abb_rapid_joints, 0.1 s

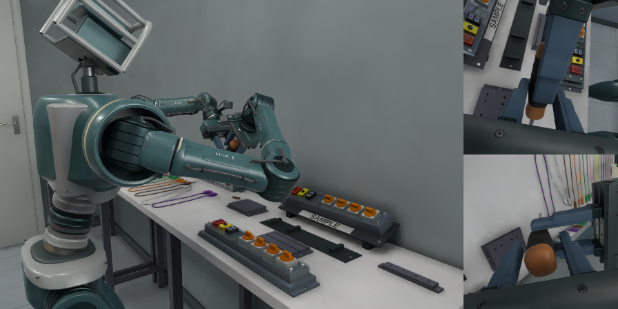R joints 70 28 -52 100 -85 78 -115, 458 13 1087, 0 71 -70, -1 70 71, 50. L joints 96 41 -88 102 -61 59 -35, 457 31 1075, -1 -66 -75, -100 1 0, 32. Torso joints 400. Base. Camera -197 -939 1288, 56 81 -18, 82 -57 -1
T_ROB_R: MoveAbsJ [69.7,27.8,-52.2,99.9,-85.0,78.4,-115.3], vmax, fine, tool0;
T_ROB_R: g_MoveTo 49.7;
T_ROB_L: MoveAbsJ [96.5,41.4,-88.3,101.6,-61.5,59.4,-35.0], vmax, fine, tool0;
T_ROB_L: g_MoveTo 31.8;
Set_torso [400.4];
Set_base [0.0,0.0,0.0];

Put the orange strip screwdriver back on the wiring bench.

T_ROB_R: MoveAbsJ [71.9,30.9,-49.3,100.1,-80.8,81.9,-115.9], vmax, fine, tool0;
T_ROB_L: g_MoveTo 0.0;
Set_base [0.0,-0.1,0.0];
